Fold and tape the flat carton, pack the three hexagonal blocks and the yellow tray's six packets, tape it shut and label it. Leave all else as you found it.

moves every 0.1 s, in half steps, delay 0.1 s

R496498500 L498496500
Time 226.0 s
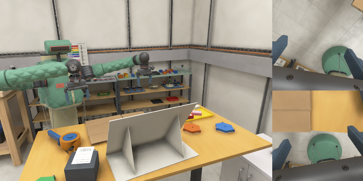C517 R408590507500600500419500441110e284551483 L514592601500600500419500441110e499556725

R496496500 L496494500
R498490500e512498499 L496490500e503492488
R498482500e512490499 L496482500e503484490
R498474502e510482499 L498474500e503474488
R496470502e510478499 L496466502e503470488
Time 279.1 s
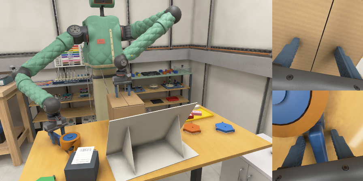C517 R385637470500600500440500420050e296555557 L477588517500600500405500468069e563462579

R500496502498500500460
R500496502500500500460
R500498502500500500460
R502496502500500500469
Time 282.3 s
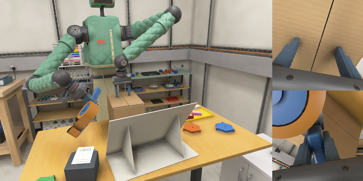C517 R447580475571567523433554551022e323572553 L477588517500600500405500468069e563462579

R614422469546528465500
R612424467548524465500
R614428467552520463500
R614430469556518462500
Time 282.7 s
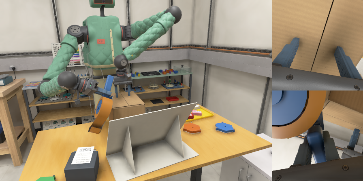C517 R467567469587541528454546576022e340576550 L477588517500600500405500468069e563462579

R612434473560514462500
R607440479562512464500
R598452494559508480500
R587464507550504497500
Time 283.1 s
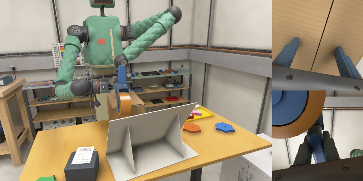C517 R489555463596505529470518594022e365581549 L477588517500600500405500468069e563462579

R553476509530502504500
hold
R498496500
hold
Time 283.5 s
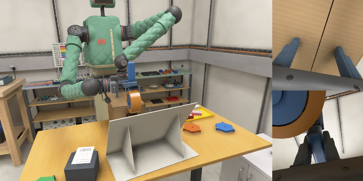C517 R499551463596500529471499596022e374580549 L477588517500600500405500468069e563462579

R498496504
R497498512e502494496
R493498522
R490496527
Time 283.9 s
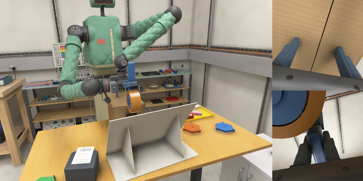C517 R498552465596500529471500596022e373581549 L477588517500600500405500468069e563462579

R492496527
R495494516
R499488510
R500474506
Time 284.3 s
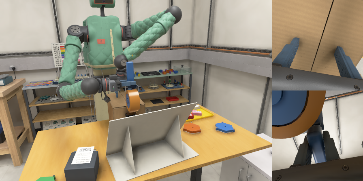C517 R497551468596500528472502596022e370583551 L477588517500600500405500468069e563462579

R500462506
R498454506
R498456506
R498458504
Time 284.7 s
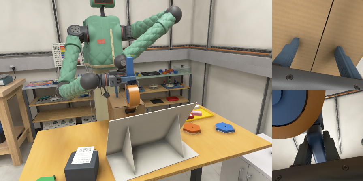C517 R497545469596501528472503596022e370581550 L477588517500600500405500468069e563462579

R500460504
R500458504
R498462506
R495474512
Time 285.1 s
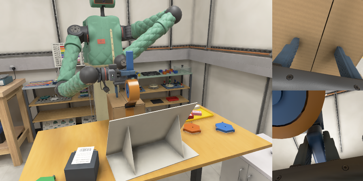C517 R497537469596500529471500596022e370579548 L477588517500600500405500468069e563462579

R493490520
R493504520
R495510516
R497510512
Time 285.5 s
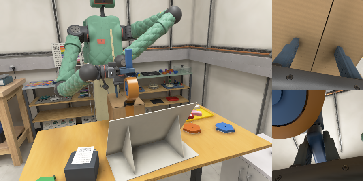C517 R496537472596500529471500596022e368580549 L477588517500600500405500468069e563462579

R497506516
R494506528
R489506543
R485506551
